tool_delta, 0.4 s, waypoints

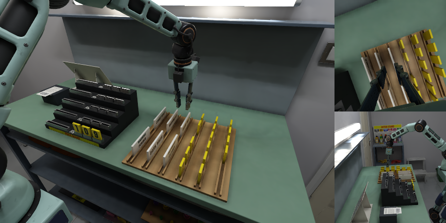R 70 353 625, 8 99 13, 89 -1 -46, 30. Base. Camera 505, 0 53 85, 100 -1 0

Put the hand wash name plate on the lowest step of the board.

R503514549500501492500 B500500500
